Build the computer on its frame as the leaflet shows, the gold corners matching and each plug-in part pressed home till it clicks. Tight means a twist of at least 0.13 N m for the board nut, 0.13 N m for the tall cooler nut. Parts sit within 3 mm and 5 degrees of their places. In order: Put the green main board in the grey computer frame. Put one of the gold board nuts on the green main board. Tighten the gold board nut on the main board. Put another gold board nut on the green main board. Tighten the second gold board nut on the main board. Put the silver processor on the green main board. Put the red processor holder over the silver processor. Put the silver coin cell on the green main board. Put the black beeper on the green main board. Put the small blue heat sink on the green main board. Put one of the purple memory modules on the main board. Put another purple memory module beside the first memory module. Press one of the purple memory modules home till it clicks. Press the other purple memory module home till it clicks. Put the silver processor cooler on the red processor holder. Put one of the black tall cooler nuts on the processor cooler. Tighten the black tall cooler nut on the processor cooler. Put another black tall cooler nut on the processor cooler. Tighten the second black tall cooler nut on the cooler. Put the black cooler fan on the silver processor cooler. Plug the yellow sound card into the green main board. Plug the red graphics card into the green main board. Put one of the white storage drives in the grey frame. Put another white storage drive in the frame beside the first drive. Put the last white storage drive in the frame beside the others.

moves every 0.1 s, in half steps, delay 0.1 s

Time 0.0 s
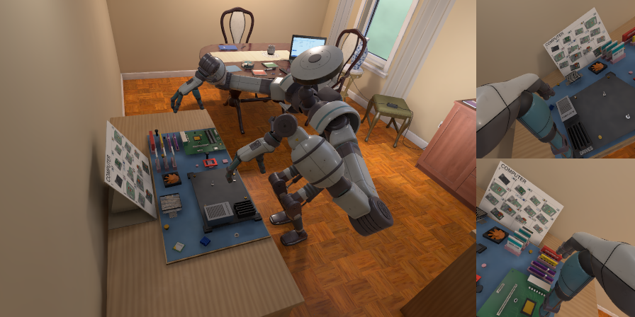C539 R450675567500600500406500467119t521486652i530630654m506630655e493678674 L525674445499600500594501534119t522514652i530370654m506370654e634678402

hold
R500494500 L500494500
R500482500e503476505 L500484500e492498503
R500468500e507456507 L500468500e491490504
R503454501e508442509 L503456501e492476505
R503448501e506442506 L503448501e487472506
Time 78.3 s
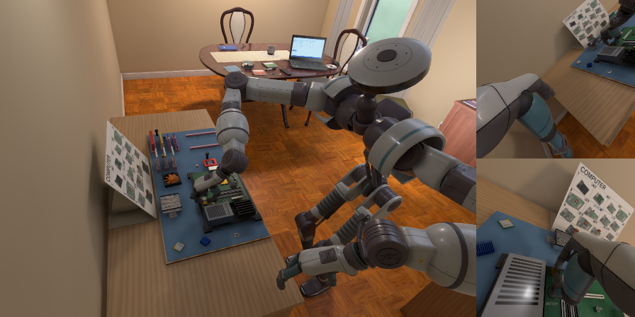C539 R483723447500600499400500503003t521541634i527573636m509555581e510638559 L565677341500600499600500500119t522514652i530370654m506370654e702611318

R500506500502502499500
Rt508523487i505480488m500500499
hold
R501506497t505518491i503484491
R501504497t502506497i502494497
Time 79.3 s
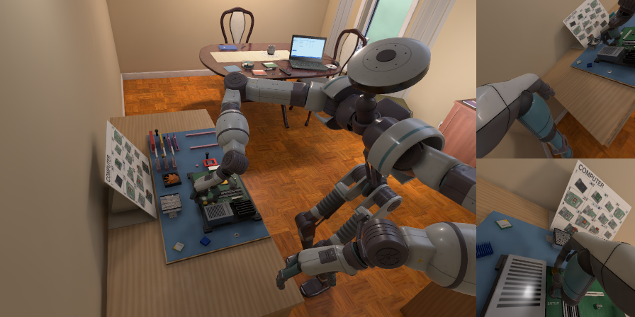C539 R484723446500600499400500496005t522539634i528575636m509555581e510636560 L565677340500600499600500500119t522514652i530370654m506370654e702611318

R498500501500428500500i500504500e517480560
R497500502499424498500t501498500i499504500m500499505
R496498498499424498500m500499507e518474553
R498500497497422499500t502501500m500500507
R498498497497422499500m500500506e511466528
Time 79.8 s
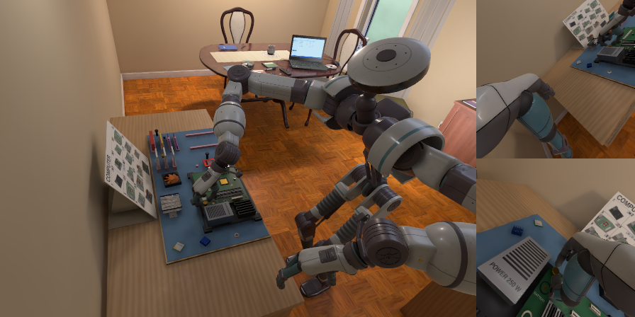C539 R483723446500600501424501435009t523537634i527579636m509554588e514631572 L565676341500600499600500500119t522514652i530370654m506370654e702611318

R499500498497428499500m500500504e503446505
R496496498497454499500m499500503
Ri499499500
hold
Rm500500501
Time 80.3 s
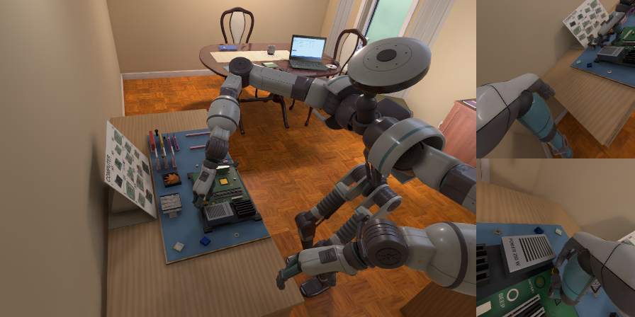C539 R483723446500600500450500414008t524538634i526579636m508554592e515623573 L565677341500600499600500500119t522514652i530370654m506370654e702611318

Rt500501500i500498500
Rt500505500i501494500
hold
R500502500i501494499
Rt500499499i500499499
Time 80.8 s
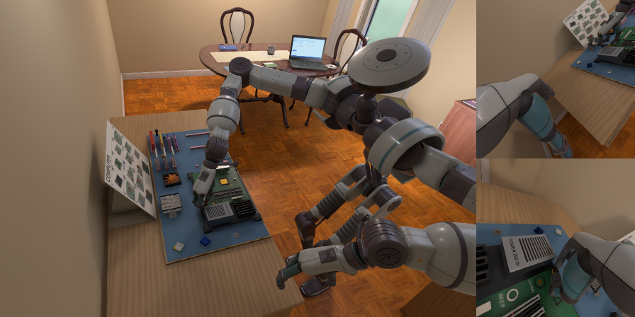C539 R483723446500600500450500414003t524541634i527574636m508554593e515623573 L565677341500600499600500500119t522514652i530370654m506370654e702611318

Rt501508495i502491495m500500498
R500502500500502500500t502518490i503482489m500499496
R501502502500516500500t503525486i505476485
R501502502500532500500m500500496
R503502501500542500500t503526486i502475485m501500496e498522497
R499504503500544500500i504475484m501500496
R499504503500544500500m500500496
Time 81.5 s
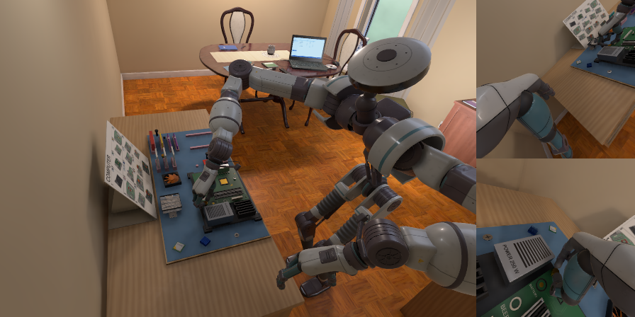C539 R483723446501600499432500427002t521541634i527574636m509554586e514628573 L565677341500600499600500500119t522514652i530370654m506370654e702611318

R499506506501544502500t508526485m500500496
R500506504501544502500e493516481
R500508504501546502500m500500497
R500508504500546500500
R502508503502544499500m500501498
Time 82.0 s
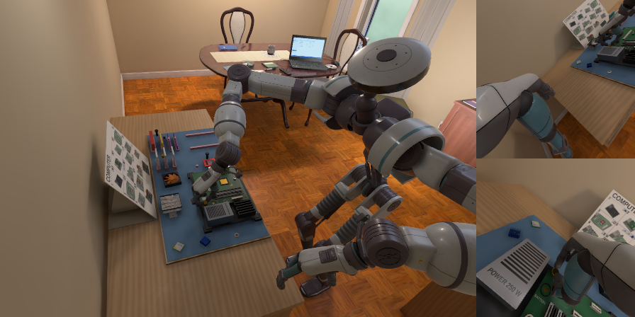C539 R483723446500600499409500458002t520541634i527573636m509554581e513633568 L565676341500600499600500500119t522514652i530370654m506370654e702611318

R504508502502544499500e488510463
R503508501503544501500t509526485m500502498e487510458
R503508501503546501500e487512458
R503508501503542501500e489514457
R503508501503528501500e492510469
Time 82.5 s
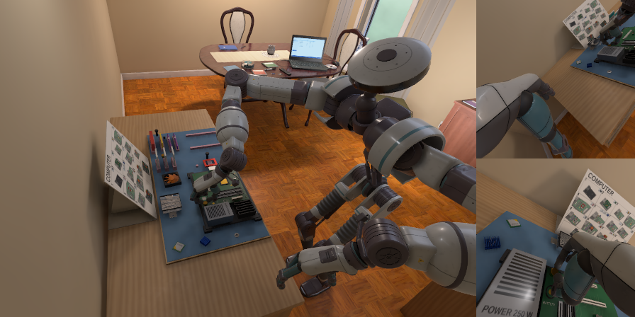C539 R483723447500600498400500495002t520541634i527573636m509556579e510635560 L565677341500600499600500500119t522514652i530370654m506370654e702611318

Re496504486
hold
hold
Rt508520489i503482489
Rt503507497i501493497
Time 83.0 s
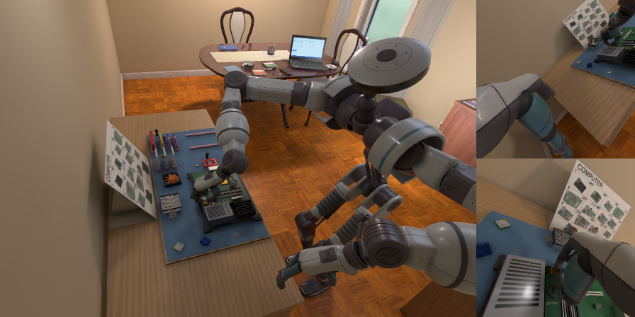C539 R483723447500600499400500503002t520541634i528573636m509556579e510635558 L565676341500600499600500500119t522514652i530370654m506370654e702611318

Rt499500500i499500500
Rt499499500i499501500
Ri499501500
R501504497500500500500t501498500i500501500
Rt500496500i499503500
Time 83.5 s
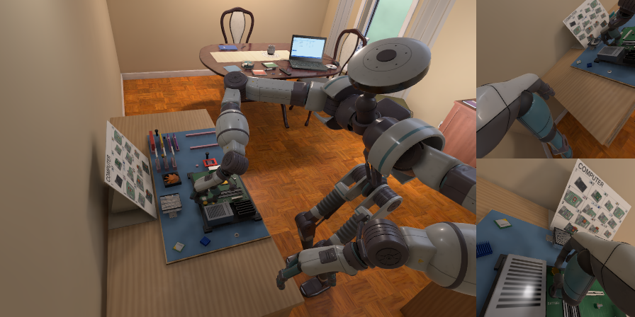C539 R483724447500600499400500504004t519540634i527574636m509556579e510636558 L565677341500600499600500500119t522514652i530370654m506370654e702611318

Rt502493500i499507500m500499504
Rt503495500i499508500m500500507
Rt503499500i499504500m500500507
Rt503501500m500500508
R500496500i500498500m500500506
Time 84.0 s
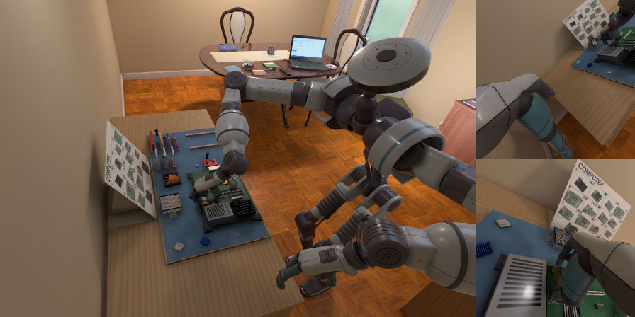C539 R484724447500600499400500504013t523535634i526581635m509555587e510636558 L565677341500600499600500500119t522514652i530370654m506370654e702611318

R500492500i500499500m500499506
R500486500
R497482502
R490478514500498500500
R477476531500494500500
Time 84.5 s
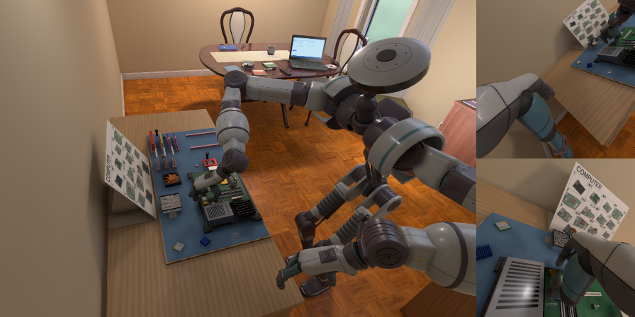C539 R483720448500600499400500503011t524536634i526580635m509554593e510634559 L565677341500600499600500500119t522514652i530370654m506370654e702611318

R455472560500488500500e521476570
R435470587499484498500e533472595
R425468601499482498500e541472604
R426468603500482500500e544480598
R425464598500482500500e546478594
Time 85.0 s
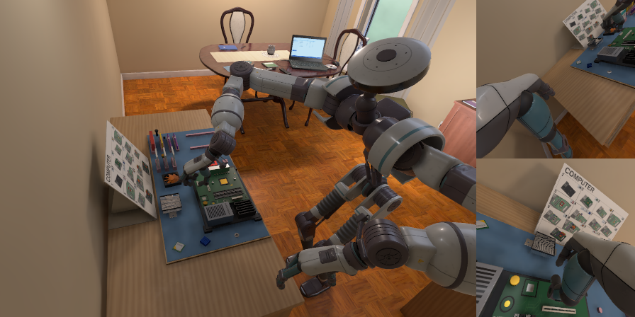C539 R467712468500600500401500489011t524536634i526580635m509554593e518628582 L565676341500600499600500500119t522514652i530370654m506370654e702611318

R425464598500482500500e546482582
R424464599498482501500e547484577
R425464601498482501500e544484564
R426472600500482500500
R425470598500482500500
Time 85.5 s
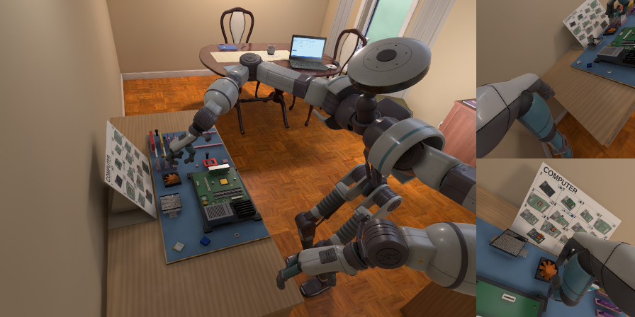C539 R447703494500600500404500473011t524536634i526580635m509554593e530624600 L565676341500600499600500500119t522514652i530370654m506370654e702611318

R425480598500482500500
R425486598500482500500e524498530
R425500598500482500500e519498521
R427510597498482501500
R433530591498484501500
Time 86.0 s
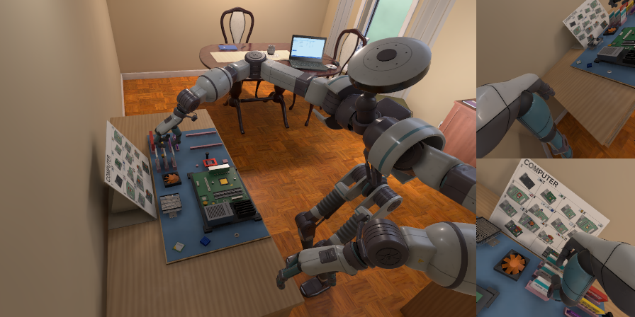C539 R428701519501600499409501458011t524536634i526580635m509554593e535624607 L565676341500600499600500500119t522514652i530370654m506370654e702611318

R441546578500486500500
R458562553501490502500
R476574532501494502500e491524489
R491576515e491522489
R498564504e491520489
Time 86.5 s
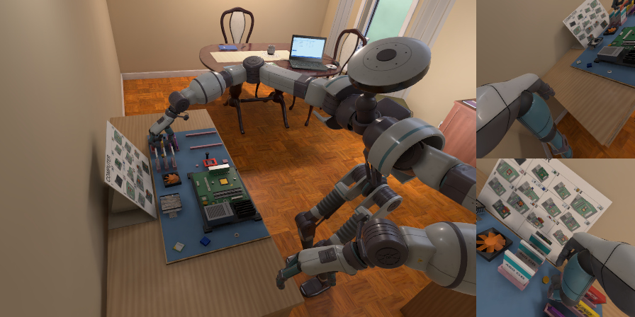C539 R418717532501600499413501451011t524536634i526580635m509554593e533631605 L565677341500600499600500500119t522514652i530370654m506370654e702611318

R500548500
R502534499
R500518500
hold
R500500500
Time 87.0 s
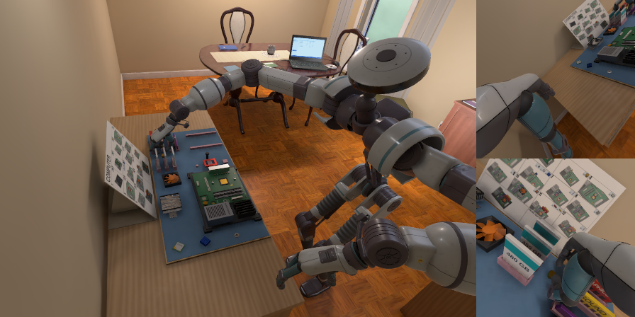C539 R418725532501600499413500451011t524536634i526580635m509554593e532634603 L565677341500600499600500500119t522514652i530370654m506370654e702611318

hold
R500502500
R500510500
R499520498
R497522499501500502500
R497518499
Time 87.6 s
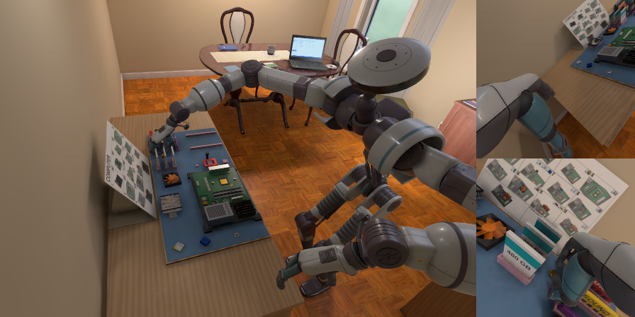C539 R418728532500600500413500451011t524536634i526580635m509554593e532636603 L565677341500600499600500500119t522514652i530370654m506370654e702611318

R500512500
R502506499
hold
R500500500
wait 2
Rt500501500i500498500
Rt500504500i501495500
